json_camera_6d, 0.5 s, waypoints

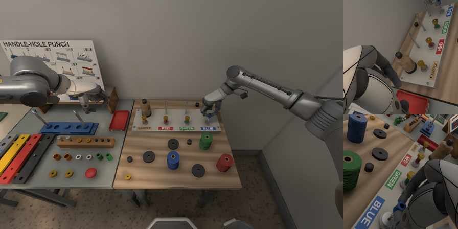R 197 6 755, 1 76 65, -100 6 -5, 3, tips 17 37 122, 19 64 124, 7 48 70, -11 46 62. L -299 -24 593, 0 67 74, -71 53 -47, 12, tips 16 -31 122, 18 -71 123, 7 -47 80, -11 -43 71. Base. Head 0 48. Camera 649, 0 -67 -75
{"right": {"position": [0.197, 0.006, 0.755], "rotation": [0.080, 0.643, -0.762, -0.997, 0.058, -0.055], "gripper": 0.003, "thumb": [0.017, 0.037, 0.122], "index": [0.019, 0.064, 0.124], "middle": [0.007, 0.048, 0.070], "ring": [-0.011, 0.046, 0.062]}, "left": {"position": [-0.299, -0.024, 0.593], "rotation": [0.705, 0.526, -0.475, -0.709, 0.527, -0.469], "gripper": 0.012, "thumb": [0.016, -0.031, 0.122], "index": [0.018, -0.071, 0.123], "middle": [0.007, -0.047, 0.080], "ring": [-0.011, -0.043, 0.071]}, "base": [0.000, 0.000, 0.000], "head": [-0.002, 0.837]}

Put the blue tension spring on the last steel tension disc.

{"right": {"position": [0.196, 0.015, 0.766], "rotation": [0.080, 0.643, -0.762, -0.997, 0.059, -0.055], "gripper": 0.000, "thumb": [0.016, 0.041, 0.121], "index": [0.020, 0.060, 0.122], "middle": [0.007, 0.048, 0.070], "ring": [-0.011, 0.046, 0.062]}, "left": {"position": [-0.299, -0.024, 0.593], "rotation": [0.705, 0.526, -0.475, -0.709, 0.527, -0.469], "gripper": 0.013, "thumb": [0.016, -0.031, 0.122], "index": [0.018, -0.071, 0.123], "middle": [0.006, -0.047, 0.080], "ring": [-0.011, -0.043, 0.071]}, "base": [0.000, 0.000, 0.000], "head": [-0.002, 0.837]}
